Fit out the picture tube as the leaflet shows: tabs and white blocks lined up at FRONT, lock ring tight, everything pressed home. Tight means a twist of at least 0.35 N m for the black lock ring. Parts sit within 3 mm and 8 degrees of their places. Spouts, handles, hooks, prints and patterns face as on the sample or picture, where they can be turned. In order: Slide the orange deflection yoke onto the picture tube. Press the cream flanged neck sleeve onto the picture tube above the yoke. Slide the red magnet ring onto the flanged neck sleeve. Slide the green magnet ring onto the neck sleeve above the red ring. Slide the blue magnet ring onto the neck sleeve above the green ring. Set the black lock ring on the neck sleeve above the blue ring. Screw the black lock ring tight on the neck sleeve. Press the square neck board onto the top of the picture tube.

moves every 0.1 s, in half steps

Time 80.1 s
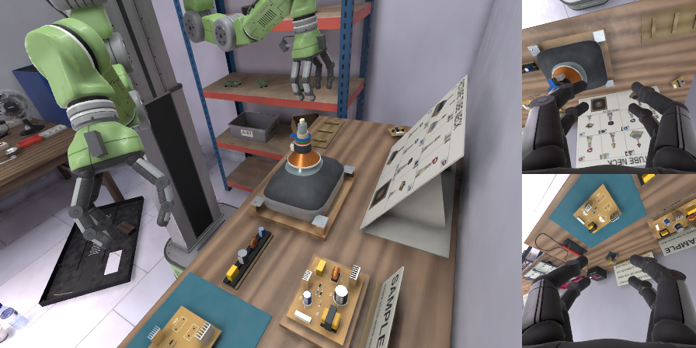C536 R447563321521585451592500539060t518462647i518538647m482538647r482462647e408555409 L530566439514599493568496573063t518539646i518460646m482460647r482540646e472532495

L534524581498498489500
Re501498498 L535526587500498490500e486542542
Re500496500 L535528589502500491500e488542539
L536532588502500491500
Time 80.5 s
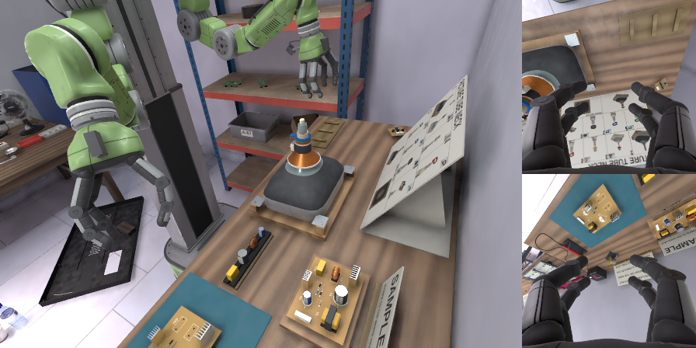C536 R446563321521585451592500539060t518462647i518538647m482538647r482462647e408554410 L538571457521597492568491573063t518539646i518460646m482460647r482540646e469541505

L535532587502500491500
L532532580
L532532574502498494500
L532534574
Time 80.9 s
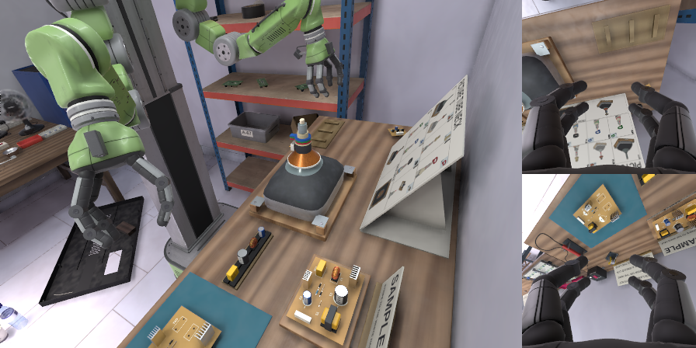C536 R447563321521585451592500539060t518462647i518538647m482538647r482462647e408554410 L546578474525596493567488573063t518539646i518460646m482460647r482540646e466547511

L532538580502500497500
L531542579502500497500
L530544573
L531550571502498497500
